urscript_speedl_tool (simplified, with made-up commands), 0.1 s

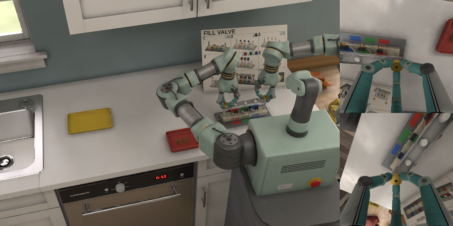R 407 1201 1366, 0 100 0, -30 0 95, 21, tips 0 -19 146, 16 9 146, -16 9 146. L 222 1200 1323, 0 100 -1, -64 -1 -77, 21, tips 0 19 146, 16 -9 146, -16 -9 147. Base. Camera 1312, -1 69 73, 100 2 0

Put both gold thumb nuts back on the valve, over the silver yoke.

right: speedl(in_tool([0.000, 0.000, 0.000, 0.00, 0.00, 0.00]), a=5)
right: rq_move(244)
right: set_thumb([0.000, 0.000, 0.000])
right: set_index([0.000, 0.000, 0.000])
right: set_middle([0.000, 0.000, 0.000])
left: speedl(in_tool([0.000, 0.000, 0.000, 0.00, 0.00, 0.00]), a=5)
left: rq_move(243)
left: set_thumb([0.000, 0.000, 0.000])
left: set_index([0.000, 0.000, 0.000])
left: set_middle([0.000, 0.000, 0.000])
set_base([0.000, 0.000, 0.00])
